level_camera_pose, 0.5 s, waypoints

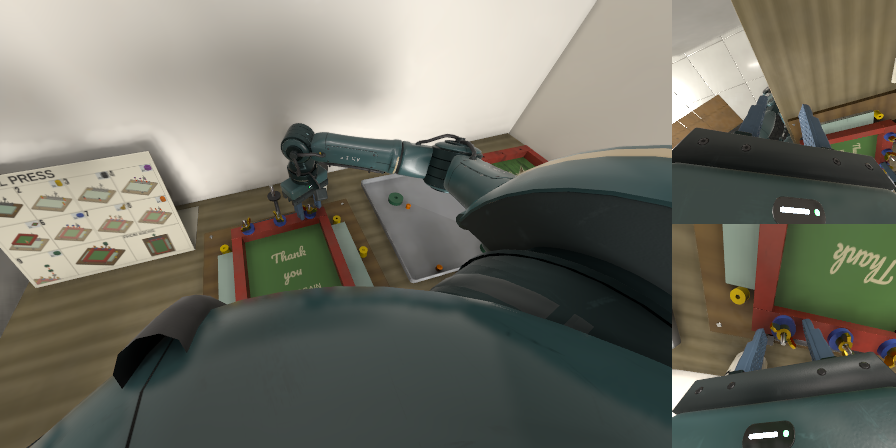R -75 476 411, 1 100 1, -72 1 -70, 51. L -449 329 -7, 0 100 -1, 24 1 97, 45. Base. Head -31 53. Camera 1366, 0 80 60, 100 0 0
R481619353501600501428501430051 L388582248500600499524501597045 B500500500 E500500

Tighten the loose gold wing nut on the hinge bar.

R481619353500600501531501405051
